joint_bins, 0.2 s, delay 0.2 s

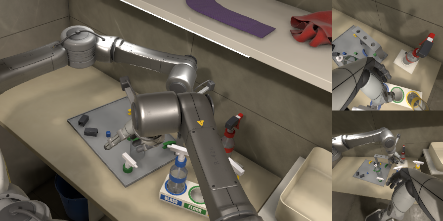R joints 89 88 -57 129 -64 67 -101, 381 -130 395, -36 55 -76, 92 6 -39, 71, tips 11 7 134, 25 95 135, 6 94 135, -11 96 132. L joints 94 25 -79 63 -88 77 -47, 684 -114 208, 0 -67 -74, -31 -71 64, 35, tips 14 -25 134, 25 -77 135, 7 -76 136, -11 -43 71. Torso joints 714. Base. Camera 29 -606 976, 55 55 -63, 75 -65 10

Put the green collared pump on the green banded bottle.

128 128 128 128 128 128 128 177 128 128 128 128 128 128 128 128 128 128 128 128 125 133 124 139 136 140 182 87 128 128 128 128 128 128 128 128 128 128 128 128 128 128 128 128
